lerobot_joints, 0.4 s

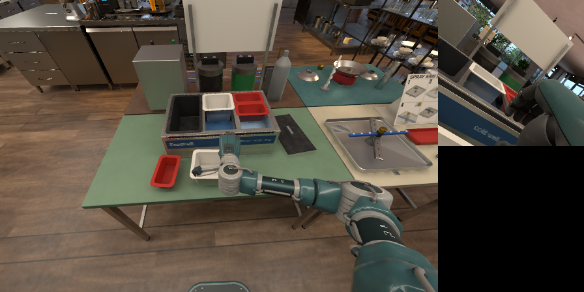R joints 50 35 -83 111 -21 -77 90, 587 -40 216, 61 -4 -79, 79 -3 61, 36, tips 15 21 124, 21 72 126, 4 73 125, -12 72 121, -27 75 109. Torso joints 804. Base. Head -2 49. Camera 130 -4 743, 66 -2 -75, -3 -100 0
{"j1.pos": 50.4, "j2.pos": 35.3, "j3.pos": -83.2, "j4.pos": 110.8, "j5.pos": -21.2, "j6.pos": -77.2, "j7.pos": 90.0, "grip.pos": 37, "thumb_x.pos": 15.3, "thumb_y.pos": 21.5, "thumb_z.pos": 124.2, "index_x.pos": 20.7, "index_y.pos": 72.0, "index_z.pos": 125.5, "middle_x.pos": 3.6, "middle_y.pos": 72.7, "middle_z.pos": 125.1, "ring_x.pos": -12.2, "ring_y.pos": 72.4, "ring_z.pos": 121.2, "little_x.pos": -27.4, "little_y.pos": 74.7, "little_z.pos": 109.2, "t1.pos": 803.9, "forward.pos": 0.0, "left.pos": 0.0, "turn_left.pos": 0.0, "pan.pos": -1.6, "tilt.pos": 48.7}

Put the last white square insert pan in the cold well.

{"j1.pos": 50.5, "j2.pos": 35.5, "j3.pos": -83.2, "j4.pos": 110.6, "j5.pos": -21.0, "j6.pos": -76.8, "j7.pos": 90.2, "grip.pos": 37, "thumb_x.pos": 15.5, "thumb_y.pos": 21.2, "thumb_z.pos": 124.2, "index_x.pos": 20.7, "index_y.pos": 71.6, "index_z.pos": 125.5, "middle_x.pos": 3.6, "middle_y.pos": 72.8, "middle_z.pos": 125.1, "ring_x.pos": -12.1, "ring_y.pos": 72.0, "ring_z.pos": 121.2, "little_x.pos": -27.4, "little_y.pos": 74.9, "little_z.pos": 109.2, "t1.pos": 804.0, "forward.pos": -68.5, "left.pos": 50.9, "turn_left.pos": -0.1, "pan.pos": -1.6, "tilt.pos": 48.7}
